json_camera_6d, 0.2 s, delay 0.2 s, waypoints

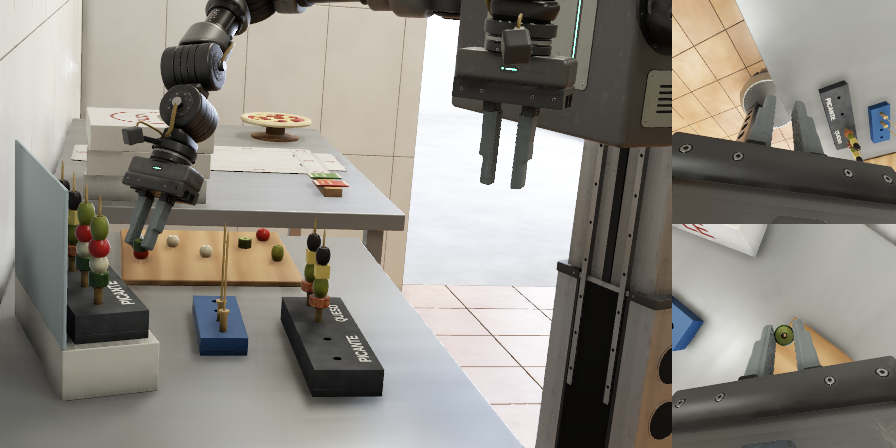R -292 23 1574, -31 92 -22, -87 -18 47, 21. L 168 -50 1057, -8 97 24, -91 -17 39, 20. Camera 490, 7 -97 -24
{"right": {"position": [-0.292, 0.023, 1.574], "rotation": [-0.389, -0.341, -0.856, -0.866, -0.182, 0.466], "gripper": 0.021}, "left": {"position": [0.168, -0.050, 1.057], "rotation": [-0.414, 0.188, -0.890, -0.907, -0.168, 0.386], "gripper": 0.020}}

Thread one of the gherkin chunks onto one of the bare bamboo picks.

{"right": {"position": [-0.258, 0.001, 1.535], "rotation": [-0.386, -0.329, -0.862, -0.871, -0.178, 0.458], "gripper": 0.018}, "left": {"position": [0.168, -0.050, 1.057], "rotation": [-0.414, 0.188, -0.890, -0.907, -0.169, 0.386], "gripper": 0.020}}
